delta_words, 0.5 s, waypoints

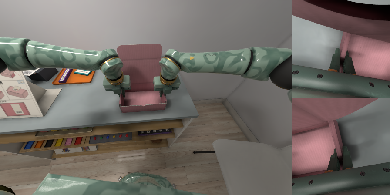R 88 402 340, -1 99 15, 100 0 8, 8. L -128 400 336, 0 99 14, 100 -1 9, 8. Base. Head 6 52. Camera 446, 0 78 62, 100 0 0

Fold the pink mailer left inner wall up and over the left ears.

R down 11 away 14 tipaway 17 tipleft 2 L left 2 down 12 away 9 tipaway 17 ccw 1 tipleft 1 close 1 B500500500 E500500
